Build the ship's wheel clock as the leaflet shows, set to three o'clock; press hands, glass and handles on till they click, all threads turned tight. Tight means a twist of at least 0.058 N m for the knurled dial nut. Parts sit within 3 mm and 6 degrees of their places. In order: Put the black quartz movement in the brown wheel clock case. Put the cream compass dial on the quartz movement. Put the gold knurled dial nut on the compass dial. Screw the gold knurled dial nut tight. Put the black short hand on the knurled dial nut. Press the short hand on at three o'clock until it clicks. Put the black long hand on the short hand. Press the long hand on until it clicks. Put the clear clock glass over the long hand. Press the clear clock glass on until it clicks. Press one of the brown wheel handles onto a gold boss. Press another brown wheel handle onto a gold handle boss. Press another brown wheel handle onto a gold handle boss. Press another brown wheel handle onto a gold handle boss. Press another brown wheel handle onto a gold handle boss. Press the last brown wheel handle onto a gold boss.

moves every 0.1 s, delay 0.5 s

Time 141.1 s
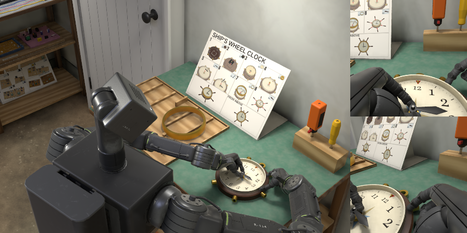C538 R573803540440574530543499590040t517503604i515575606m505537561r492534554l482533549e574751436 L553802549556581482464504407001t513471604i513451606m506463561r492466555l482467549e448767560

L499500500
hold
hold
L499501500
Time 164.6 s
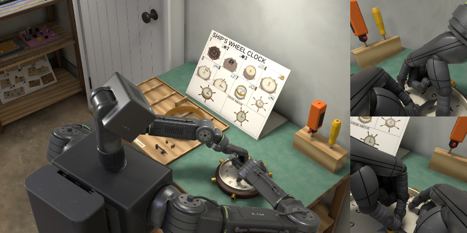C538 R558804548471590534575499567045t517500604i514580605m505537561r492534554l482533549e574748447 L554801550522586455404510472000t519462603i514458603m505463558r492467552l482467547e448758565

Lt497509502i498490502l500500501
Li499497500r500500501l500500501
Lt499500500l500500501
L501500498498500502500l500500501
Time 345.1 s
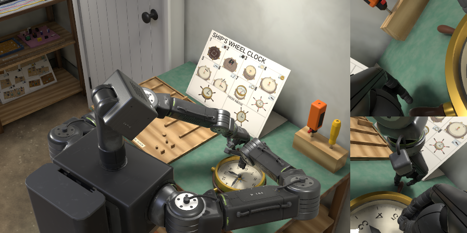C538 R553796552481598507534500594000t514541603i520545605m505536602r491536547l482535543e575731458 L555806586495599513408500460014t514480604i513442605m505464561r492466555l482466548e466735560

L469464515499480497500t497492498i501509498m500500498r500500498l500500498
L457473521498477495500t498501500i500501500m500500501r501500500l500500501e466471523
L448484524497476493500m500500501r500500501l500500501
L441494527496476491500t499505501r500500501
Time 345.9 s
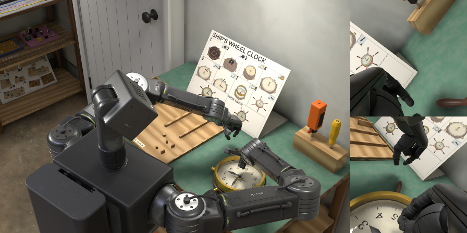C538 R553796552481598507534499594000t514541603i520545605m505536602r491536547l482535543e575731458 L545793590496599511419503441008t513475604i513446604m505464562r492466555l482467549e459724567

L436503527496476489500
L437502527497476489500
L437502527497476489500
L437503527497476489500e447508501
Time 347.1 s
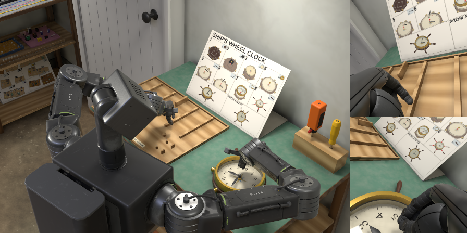C538 R553796552481598507534500594000t514541603i520545605m505536602r491536547l482535543e575731458 L489794616526596508487511402012t513479604i513444605m505464562r492466556l482467550e407724578

L439503526497476489500
L440505525498476491500
L441508525498476493500
R498503500 L444511524499475496500e487502493
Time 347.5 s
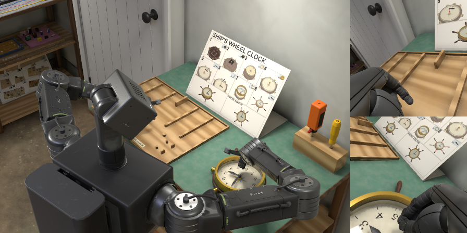C538 R553796552481598507534500594000t514541603i520545605m505536602r491536547l482535543e575731458 L470794624534593512513508401012t513479604i513444605m505464562r492466556l482467550e393727575

L447514522500476498500e493502496
L458513518500480499500
L469510513500485500500
L481506508500491500500
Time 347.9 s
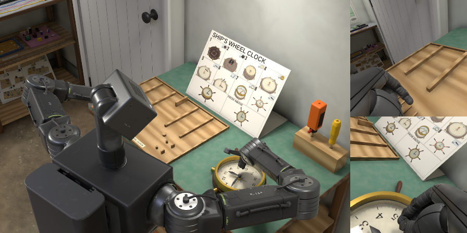C538 R553796552481598507534500594000t514541603i520545605m505536602r491536547l482535543e575731458 L451795633541589519539502408012t513479604i513444605m505464562r492466556l482467550e382728570

hold
hold
hold
hold
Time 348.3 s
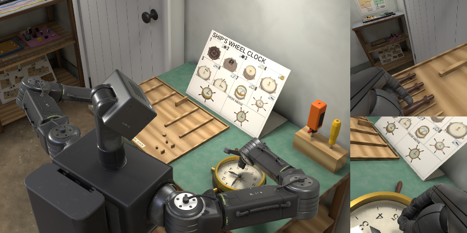C538 R552796552481598507534500594000t514541603i520545605m505536602r491536547l482535543e575731458 L436799640538588528560499420012t513479604i513444605m505464562r492466556l482467550e378729568

hold
hold
hold
L500499498
hold
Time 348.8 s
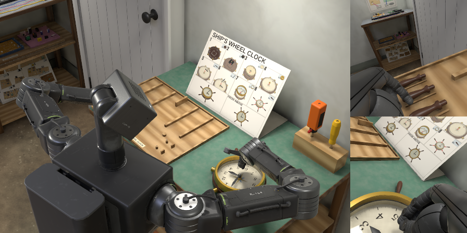C538 R552796552481598507534500594000t514541603i520545605m505536602r491536547l482535543e575731458 L432800641536588530564500424012t513479604i513444605m505464562r492466556l482467550e378729568

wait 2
L499505501
L497510503
L497514504
L497514504
L499512502
L499510500
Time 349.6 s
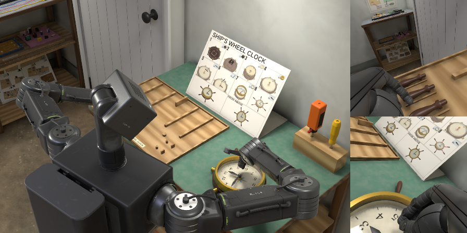C538 R552796552481598507534500594000t514541603i520545605m505536602r491536547l482535543e575731458 L432800641536588530564500424012t513479604i513444605m505464562r492466556l482467550e378729568

hold
L500503499
hold
Lt500497500i500502500
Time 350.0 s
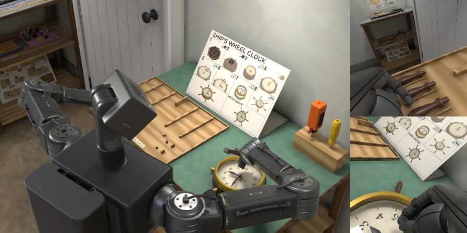C538 R552796552481598507534500594000t514541603i520545605m505536602r491536547l482535543e575731458 L431804642536588530564499423012t513479604i513444605m505464562r492466556l482467550e379730568

Lt500495500i500504500
hold
Lt500501500i500504500
Li500504500
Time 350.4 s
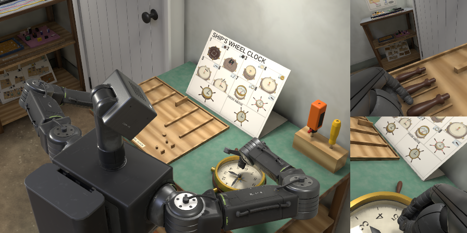C538 R552796552481598507534500594000t514541603i520545605m505536602r491536547l482535543e575731458 L431807642536588530564500423012t513479604i513444605m505464562r492466556l482467550e380731569

hold
Lt500498500i500501500
Lt500494499i500504499m500500499r500500499l500500499
L499500499m500500497r500500498l500500498
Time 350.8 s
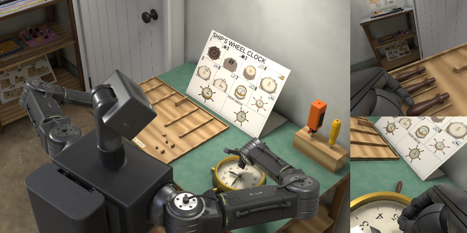C538 R552796552481598507534500594000t514541603i520545605m505536602r491536547l482535543e575731458 L431807642536588530564500423008t513476605i513447605m505464562r492466556l482467550e380731569

L497500497t500494499i501504499r500500497
L494500495m500500497l500500498
L491500493r500500498l500500498
L490500492t499497499
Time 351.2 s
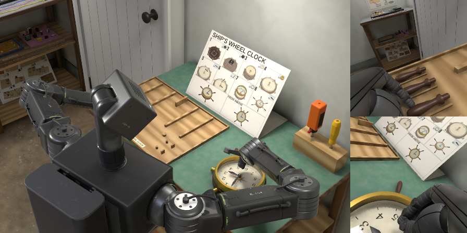C538 R552796552481598507534500594000t514541603i520545605m505536602r491536547l482535543e575731458 L431807642536588530564500423008t513477605i513449605m505464562r492466556l482467550e380731569

L493501494t499499500i500501500m500500501r500500501l500500501
L496502496t500501500i500499500
L499503498t500502500r500500501
L500504499t500503500i499498500
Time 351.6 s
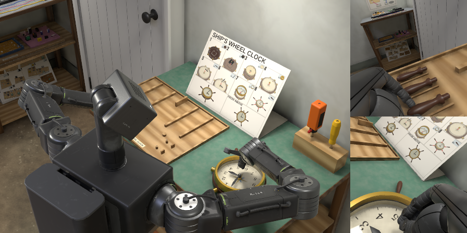C538 R552796552481598507534500594000t514541603i520545605m505536602r491536547l482535543e575731458 L430806642536588530564500423005t514474604i514450605m506463559r492466553l482467548e379731568

Li500497500
Lt499504500i499497500
Lt498499501i499501501m500500503r500500502l501500502
Lt498497501i499502501
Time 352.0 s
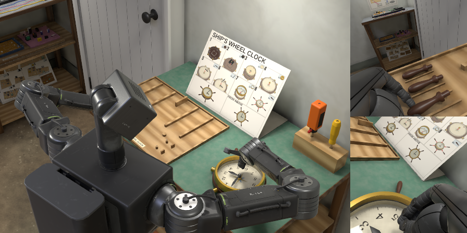C538 R552796552481598507534500594000t514541603i520545605m505536602r491536547l482535543e575731458 L428807640536588530564500424006t514475604i514449605m506463560r492466553l482467548e377731567

Li500503501
Lt499498499i500503499
Lt500494498i501507497m500500498r500500499l500500498
Li501508497m500500497r500500497
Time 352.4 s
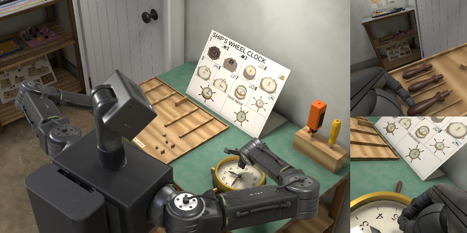C538 R552796552481598507534499594000t514541603i520545605m505536602r491536547l482535543e575731458 L428807640536588530564500424006t514475604i514449605m506463560r492466553l482467548e377731567

Lt499491498i501509497
Lt499492498m500500497r500500498l500500498
Lr500500498
hold
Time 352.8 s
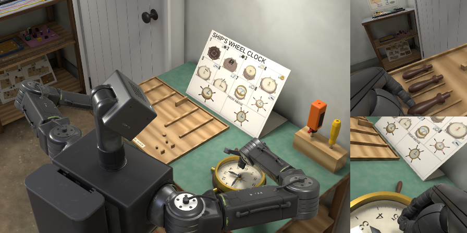C538 R552796552481598507534499594000t514541603i520545605m505536602r491536547l482535543e575731458 L428807640536588530564500424005t514475605i514450606m506463563r492466555l482467550e377731567

Lm500500497r500500498l500500498
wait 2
L500501500m500500498r500499499l500499498
L500497499
R499505499 L504488496500503500500
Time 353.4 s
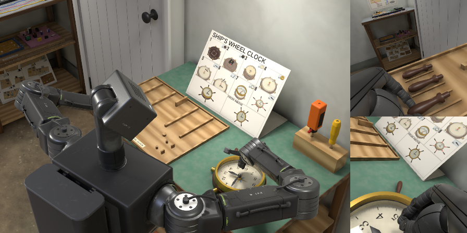C538 R552796552481598507534499594000t514541603i520545605m505536602r491536547l482535543e575731458 L428807640536588530564500423004t514474604i514451605m506463558r492466551l482467547e377731567

R499506499 L509480492500506500500r499499499
Ri498493497 L519473484500511500500t500494499i501505499
R499507499 L528473475500515500500t500495499i501504499m500500501r500499500l500500501
R499508499 L540479467500519500500m500500502r500500501e494492497
L548488460500521500500l501500502
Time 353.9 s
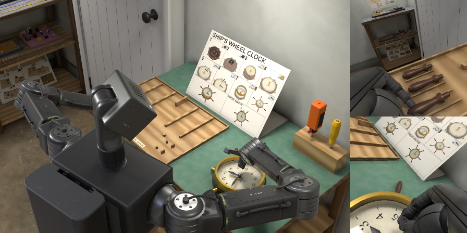C538 R552796552481598507534500594000t514541603i520545605m505536602r491536547l482535543e575731458 L428807640536588530564499423004t514474604i513451605m506463555r492466549l482466544e377731567

L553496456500523500500i500506498r500500501
L555500454500523500500t501494498
L556502453500523499500t501493498i501507498
L557502453500523499500i501508498m500500499r500500499l500500499e520500512
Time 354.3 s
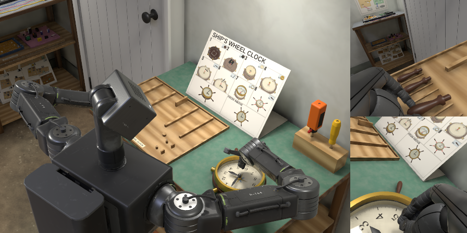C538 R552796552481598508534499594000t514541603i520545605m505536602r491536547l482535543e575731458 L434799635539588526555500417004t513474605i514450606m506463555r492465549l482466544e374730565

L557503453499523499500
L557502453499523500500r500500498
L557502453499523500500t501492498m500500499l500500499
L557502453500523500500
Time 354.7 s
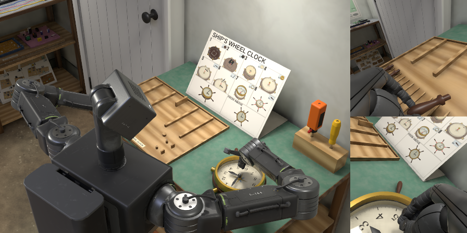C538 R552796552481598508533499594000t514541603i520545605m505536602r491536547l482535543e575731458 L450797621544588516534500406004t513474604i513451605m506463556r492465550l482466546e375729566

L557502453500523499500t500493498e535504514
L557502453500523499500e540502514
L556502453499522499500t501493498e543501513
L556502453499522500500e545500512
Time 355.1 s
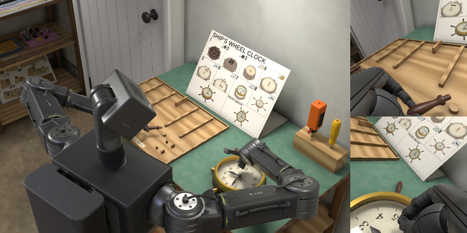C538 R552796552481598508533499594000t514541603i520545605m505536602r491536547l482535543e575731458 L468798606547588505510500400004t513474604i513451606m506463555r492465549l482466545e381729570

L555503454500522500500t501492498e546502510
L553506457500522500500e547505507
L546512463500521499500e542508504
L537518472500520499500e534508502
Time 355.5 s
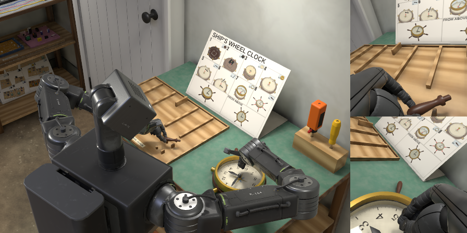C538 R552796552481598508533499594000t514541603i520545605m505536602r491536547l482535543e575731458 L486799591547588493485500401004t513474604i513451606m506463555r492465548l482466544e392730574

L526519481500516499500e527509500
L516517489500512500500e518509499
L509511494e510507499
Lt501494498i501507497e503503500
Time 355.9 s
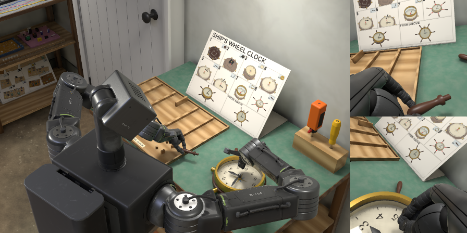C538 R552796552481598508533499594000t514541603i520545605m505536602r491536547l482535543e575731458 L504800577544588482463500407004t513474604i513451606m506463555r492465548l482466544e407731578

Lt501496499i501505498r500500501
Lm500500501l500500501
Lt500495499m500500502r500500502
Ll500500502
